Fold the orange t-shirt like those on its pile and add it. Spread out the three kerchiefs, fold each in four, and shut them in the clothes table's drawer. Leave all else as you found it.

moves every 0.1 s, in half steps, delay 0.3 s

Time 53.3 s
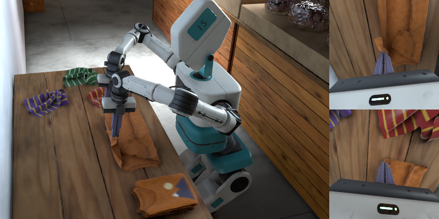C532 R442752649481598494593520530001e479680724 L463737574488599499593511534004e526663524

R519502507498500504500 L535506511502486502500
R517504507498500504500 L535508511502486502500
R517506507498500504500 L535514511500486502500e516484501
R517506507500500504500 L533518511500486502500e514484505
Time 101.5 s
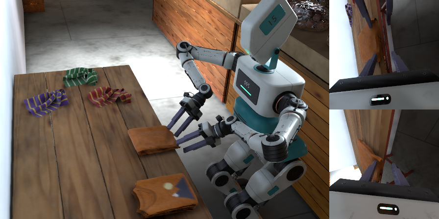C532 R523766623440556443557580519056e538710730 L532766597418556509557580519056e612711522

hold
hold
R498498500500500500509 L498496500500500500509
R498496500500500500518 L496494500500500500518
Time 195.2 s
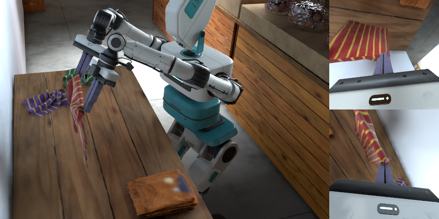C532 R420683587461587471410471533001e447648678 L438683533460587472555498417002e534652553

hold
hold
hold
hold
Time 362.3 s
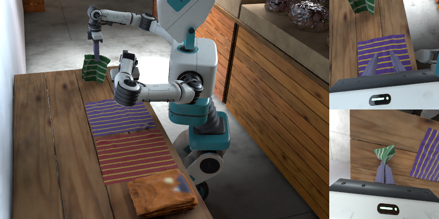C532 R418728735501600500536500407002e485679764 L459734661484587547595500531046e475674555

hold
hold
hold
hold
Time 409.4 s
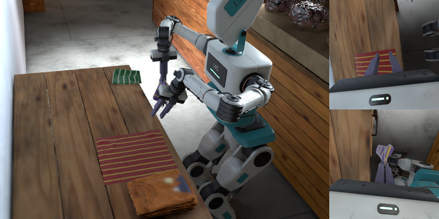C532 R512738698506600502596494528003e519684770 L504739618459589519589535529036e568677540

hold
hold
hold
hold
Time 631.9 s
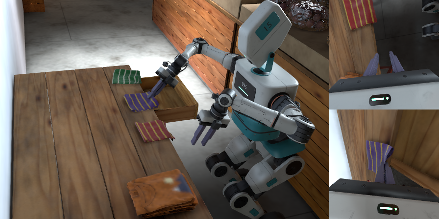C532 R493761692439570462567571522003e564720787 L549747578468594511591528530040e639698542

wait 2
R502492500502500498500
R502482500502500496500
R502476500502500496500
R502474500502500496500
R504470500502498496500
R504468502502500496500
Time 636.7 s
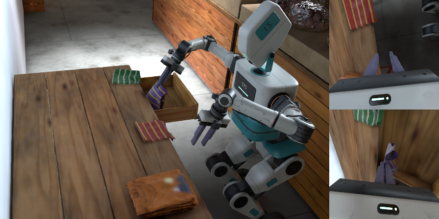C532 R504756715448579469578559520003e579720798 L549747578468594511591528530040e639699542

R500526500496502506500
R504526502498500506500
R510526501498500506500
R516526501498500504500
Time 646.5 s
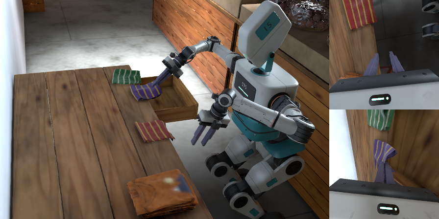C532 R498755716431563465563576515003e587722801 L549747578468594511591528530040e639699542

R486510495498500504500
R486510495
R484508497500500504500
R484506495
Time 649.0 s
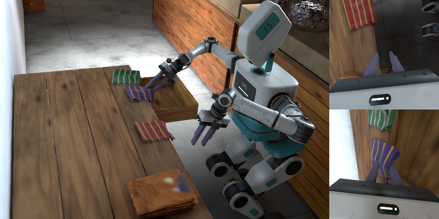C532 R493760715428559464558580515036e585722801 L549747578468594511591528530040e639699542

hold
hold
hold
hold
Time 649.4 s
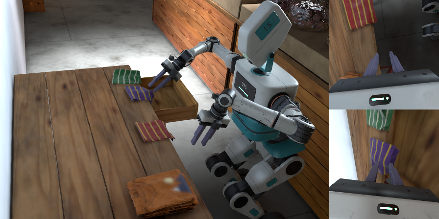C532 R496758716430562465561578516036e586722801 L549747578468594511591528530040e639699542

hold
hold
hold
hold
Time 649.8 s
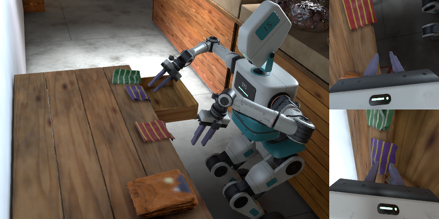C532 R496758716430562465561578516039e586722801 L549747578468594511591528530040e639699542

hold
R500496500502498500503
R498482500510492495500
R496468500519486490508
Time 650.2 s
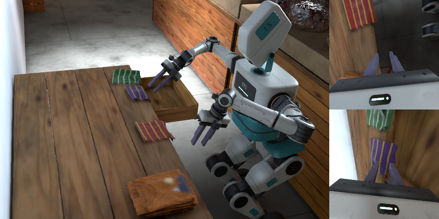C532 R496758716430562465561578516039e586722801 L549747578468594511591528530040e639699542

R496464498525482490500
R494466496525480490504e456478475 Le500500500
R492474497525480490500
R492480499525480492504
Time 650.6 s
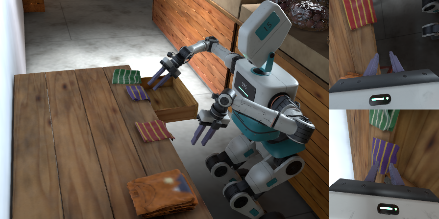C532 R495754716435568466562573528047e580721798 L549747578468594511591528530040e639699542

R490488497524478496500
R486490495522478500503
R481490493522478502500
R479492494522476502504
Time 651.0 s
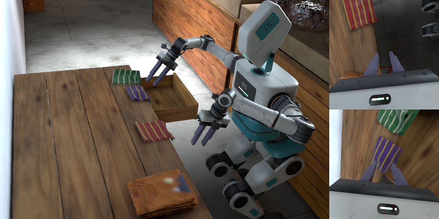C532 R494748715445578471560562551054e572716793 L549747578468594511591528530040e639699542

R477494494522476502500
R475494492522476502503
R475494492524476502500
R475496492524476504504
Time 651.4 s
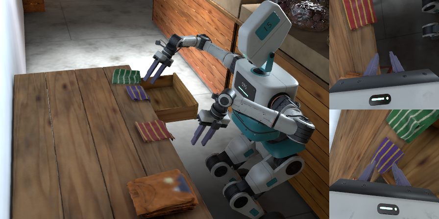C532 R490746714449582475549552570061e565714788 L549747578468594511591528530040e639699542

R475498492522476504500
R477498494520476502503
R479498494520474502500
R479500494518474503500
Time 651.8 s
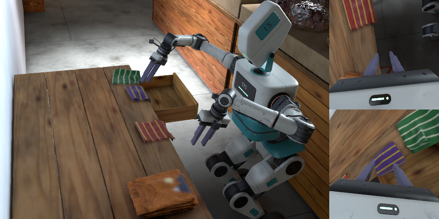C532 R484745712452585480533539586068e559711781 L549747578468594511591528530040e639699542

R481504491516472503500
R481506491514470503505
R481506491512470501500
R483508493514472501500
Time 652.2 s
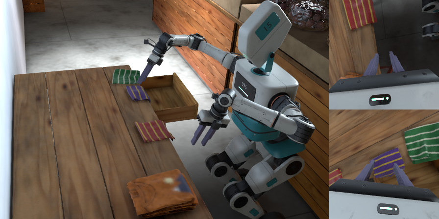C532 R480745710454587483517527595071e556710777 L549747578468594511591528530040e639699542

R483510493514470501500
R483512491514470501505
R483512491512470503500
R485514493512470503500
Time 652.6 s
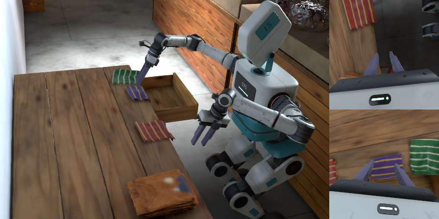C532 R476747708457589483491515598076e553710772 L549747578468594511591528530040e639699542

R486514495514470501500
R485514493514472501500
R492510495508484501500
R498504498502496502503
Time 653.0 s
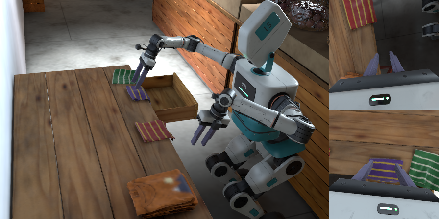C532 R473749707460590482471507596081e551710770 L549747578468594511591528530040e639699542

hold
R500500502500500500500
hold
hold
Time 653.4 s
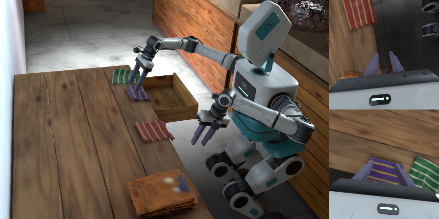C532 R471751706462591482459500591081e550711767 L549747578468594511591528530040e639699542

hold
R490514501500504498500
R482530499502508496504
R482536499502510496500
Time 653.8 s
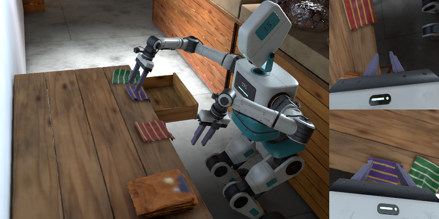C532 R471751706462591482459500591084e550711767 L549747578468594511591528530040e639699542

R486530501502510496500e493498485
R492524503502508496500e493498487
R496520500502504498500
R498518500
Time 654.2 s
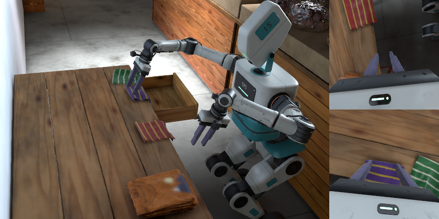C532 R467758706464592486465501594088e548711764 L549747578468594511591528530040e639699542

R500516500
hold
hold
hold
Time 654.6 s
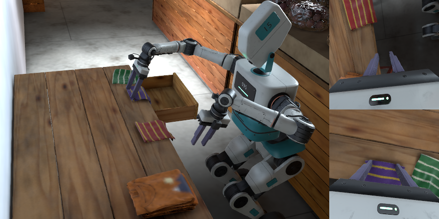C532 R467762706465593487467500594088e547713763 L549746578468594511591528530040e639699542

hold
R500504502500502500500
hold
R504504502
R508504503500500498500
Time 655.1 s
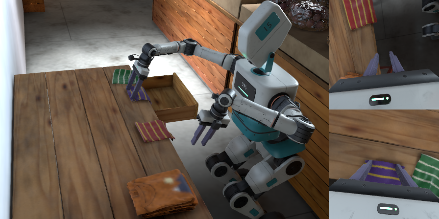C532 R467762706464592487467500594088e547713763 L549747578468594511591528530040e639699542

R512504505
R516504505
R521504506
R525504508
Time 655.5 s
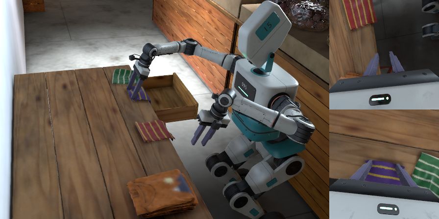C532 R468762707464593487467500595088e547713764 L549747578468594511591528530040e639699542

R527504510
R529504510
R529504508
R527504508
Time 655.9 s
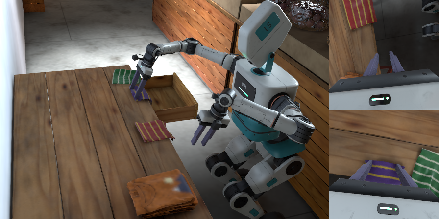C532 R472762708464592487467500595088e549713767 L549747578468594511591528530040e639699542

R523504508
R521504506
R514504505
R510504503
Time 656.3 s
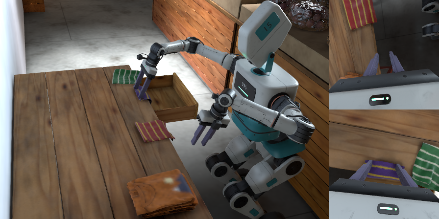C532 R478762710464592487467500595088e553713773 L549747578468594511591528530040e639699542

hold
hold
hold
hold
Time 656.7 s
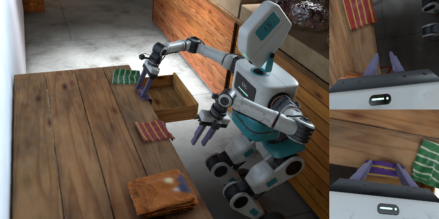C532 R480762711464592487467500595088e554714774 L549747578468594511591528530040e639699542

hold
hold
hold
hold
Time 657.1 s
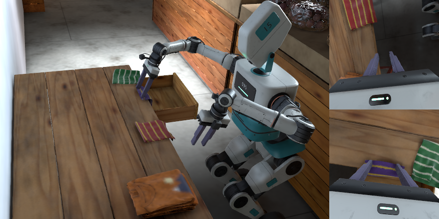C532 R480762711464593487467500595088e554714774 L549747578468594511591528530040e639699542

hold
hold
hold
hold
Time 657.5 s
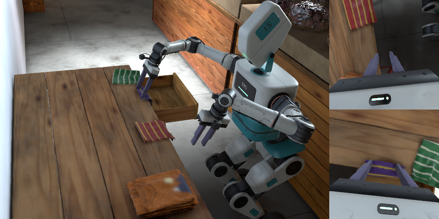C532 R480762711464593487467500595088e554714774 L549747578468594511591528530040e639699542

hold
hold
hold
hold
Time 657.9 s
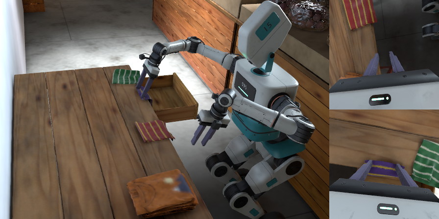C532 R480762711464593487467500595088e554714774 L549747578468594511591528530040e639699542

hold
hold
hold
hold
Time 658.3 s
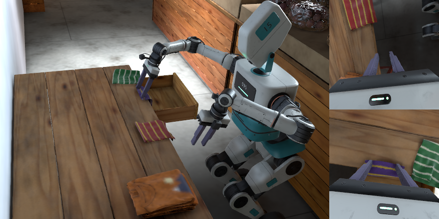C532 R480762711464593487467500595088e554714774 L549747578468594511591528530040e639699542

hold
hold
hold
hold
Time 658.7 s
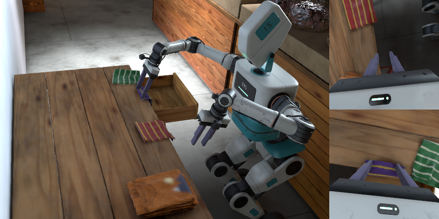C532 R480762711464593487467500595088e554714774 L549747578468594511591528530040e639699542

hold
hold
R502506502502500498500
R502508502
hold
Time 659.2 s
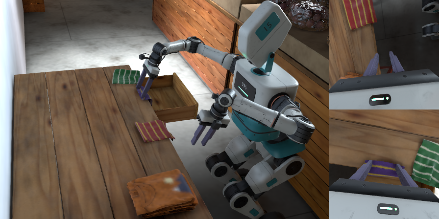C532 R480762711464593487467500595088e554714774 L549747578468594511591528530040e639699542

R498508500500500500500
R496508498
R492506497500500502500
R488506495
R484508495
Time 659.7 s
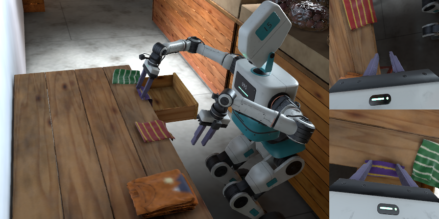C532 R480762711464593488468500595088e554714774 L549746578468594511591528530040e639699542

R481508493500500502500
R479506492
R477506494500500502500
R477508492
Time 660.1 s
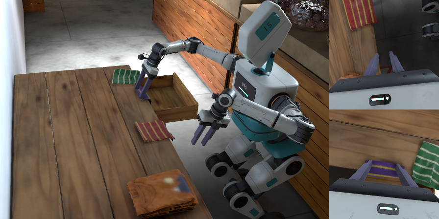C532 R478762710463592487468500595088e552714773 L549746578468594511591528530040e639699542

R475508492500500502500
R473508490500500504500
R473508490
R475508492500500502500
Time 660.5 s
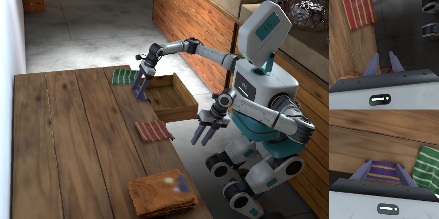C532 R474762708462592487468500595088e551714770 L549746578468594511591528530040e639699542

R475508492
R475508492500500502500
R475508490500500504500
R475508490
